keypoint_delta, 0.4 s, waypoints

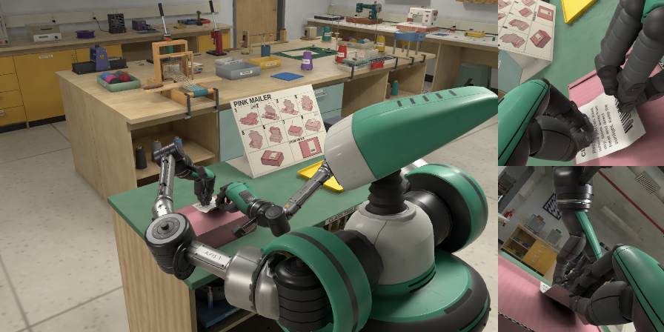R -76 626 1067, -49 64 60, -41 -77 48, 0, tips 15 42 124, 22 52 125, 4 53 125, -12 48 120, -28 50 110. L -130 647 1122, 0 100 7, -63 6 -77, 0, tips 15 -41 124, 21 -51 126, 4 -50 125, -12 -51 122, -27 -53 109. Base. Camera 734, 0 43 90, 100 0 0

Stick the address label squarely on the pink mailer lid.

R500500500t502516494i499488495m500494497r500500500l500501500 L499509500501501499501501499t504474488i498516493m500507496l500500500 B500500500
